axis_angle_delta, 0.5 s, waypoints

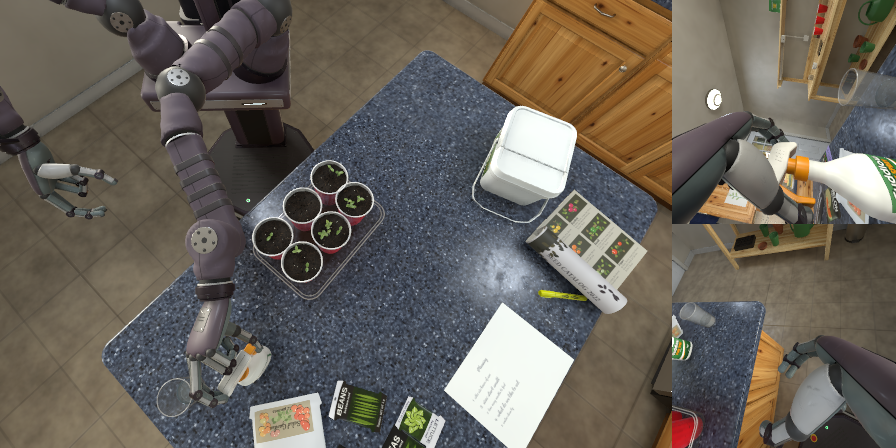R 570 -172 191, 14 78 -61, 53 -58 -61, 70, tips 15 0 140, 24 85 140, 6 84 140, -9 32 70, -23 32 63. L 940 136 191, 67 45 -59, -73 54 -42, 86, tips 15 11 140, 23 -90 141, 6 -91 141, -9 -35 60, -23 -34 53. Camera 877 297 834, -32 6 -94, 6 100 4

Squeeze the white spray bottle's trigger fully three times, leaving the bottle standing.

right position: 0.0 0.0 0.0; rotation: 0.48 0.60 0.65 0.1; gripper: 7.0; thumb: 0.0 0.0 0.0; index: 0.0 0.0 0.0; middle: 0.0 0.0 0.0; ring: 0.0 0.0 0.0; little: 0.0 0.0 0.0
left position: -0.1 0.0 0.0; rotation: 0.01 0.01 -1.00 6.3; gripper: 7.1; thumb: -0.1 -0.7 0.1; index: 0.0 0.2 0.0; middle: 0.0 0.5 -0.1; ring: 0.0 0.0 0.0; little: 0.0 0.0 0.0
